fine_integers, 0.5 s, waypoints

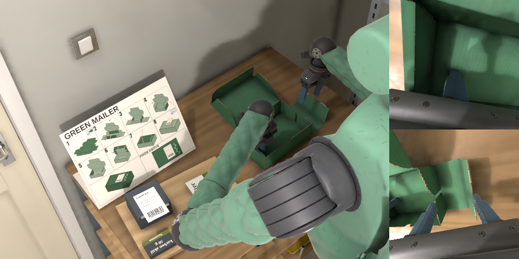R 692 -344 107, -3 19 -98, 17 -97 -20, 71. L 638 -97 15, 1 -5 -100, 15 -99 5, 0. Base. Camera -336 614 1515, 60 -28 -75, -49 -87 -7
69217,-34355,10695,-29333,-2528,232,7136,63780,-9681,1476,30783,2391,105,0,0,0,0

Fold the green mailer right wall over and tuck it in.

68821,-32097,6604,-29265,-2529,305,11000,63581,-9676,133,30727,2373,103,41,-3,8,-4
